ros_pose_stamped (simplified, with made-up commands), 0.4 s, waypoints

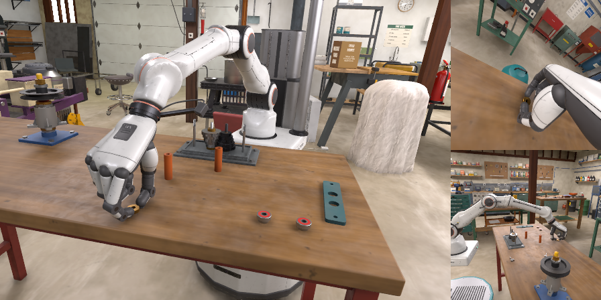R 886 44 -2, 0 0 -100, 100 9 0, 7, tips 24 45 155, 25 85 156, 9 62 95, -14 58 85, -30 58 76. Base. Camera 1264 430 334, -84 -41 -35, -46 89 5
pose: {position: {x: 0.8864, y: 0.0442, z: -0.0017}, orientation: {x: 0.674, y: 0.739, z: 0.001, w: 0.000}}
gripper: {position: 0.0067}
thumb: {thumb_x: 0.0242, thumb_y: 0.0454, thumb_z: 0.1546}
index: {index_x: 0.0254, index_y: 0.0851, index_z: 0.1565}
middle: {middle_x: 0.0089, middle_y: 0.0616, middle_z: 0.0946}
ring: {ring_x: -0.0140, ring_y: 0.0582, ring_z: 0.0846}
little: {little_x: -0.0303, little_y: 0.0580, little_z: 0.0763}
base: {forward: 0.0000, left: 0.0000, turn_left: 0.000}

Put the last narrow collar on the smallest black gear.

pose: {position: {x: 0.8597, y: 0.0453, z: 0.0344}, orientation: {x: 0.636, y: 0.772, z: -0.001, w: 0.000}}
gripper: {position: 0.0000}
thumb: {thumb_x: 0.0254, thumb_y: 0.0517, thumb_z: 0.1518}
index: {index_x: 0.0264, index_y: 0.0785, index_z: 0.1537}
middle: {middle_x: 0.0089, middle_y: 0.0636, middle_z: 0.0900}
ring: {ring_x: -0.0149, ring_y: 0.0598, ring_z: 0.0792}
little: {little_x: -0.0306, little_y: 0.0597, little_z: 0.0723}
base: {forward: 0.0001, left: -0.0001, turn_left: 0.000}
